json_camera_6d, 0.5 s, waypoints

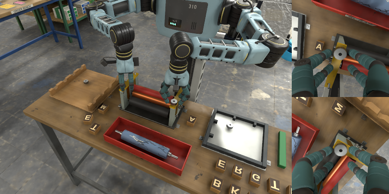R -79 -53 812, 1 74 67, -10 -67 74, 32, tips 18 -24 131, 19 24 131, -19 24 131, -19 -24 131. L 110 3 748, 1 74 68, -98 -12 14, 33, tips 19 25 131, 19 -25 131, -19 -23 131, -19 24 131. Base. Camera 1469, -1 -74 -67
{"right": {"position": [-0.079, -0.053, 0.812], "rotation": [-0.995, 0.076, -0.070, -0.103, -0.669, 0.737], "gripper": 0.032, "thumb": [0.018, -0.024, 0.131], "index": [0.019, 0.024, 0.131], "middle": [-0.019, 0.024, 0.131], "ring": [-0.019, -0.024, 0.131]}, "left": {"position": [0.110, 0.003, 0.748], "rotation": [-0.182, 0.666, -0.724, -0.983, -0.117, 0.139], "gripper": 0.033, "thumb": [0.019, 0.025, 0.131], "index": [0.019, -0.025, 0.131], "middle": [-0.019, -0.023, 0.131], "ring": [-0.019, 0.024, 0.131]}, "base": [0.000, 0.000, 0.000]}

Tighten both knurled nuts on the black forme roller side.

{"right": {"position": [-0.094, -0.065, 0.824], "rotation": [-0.216, 0.660, -0.720, -0.976, -0.137, 0.167], "gripper": 0.032, "thumb": [0.018, -0.024, 0.131], "index": [0.019, 0.024, 0.131], "middle": [-0.019, 0.024, 0.131], "ring": [-0.019, -0.024, 0.131]}, "left": {"position": [0.090, 0.010, 0.741], "rotation": [0.876, 0.321, -0.361, -0.483, 0.594, -0.643], "gripper": 0.033, "thumb": [0.019, 0.024, 0.131], "index": [0.019, -0.025, 0.131], "middle": [-0.019, -0.023, 0.131], "ring": [-0.019, 0.024, 0.131]}, "base": [0.000, 0.000, 0.000]}
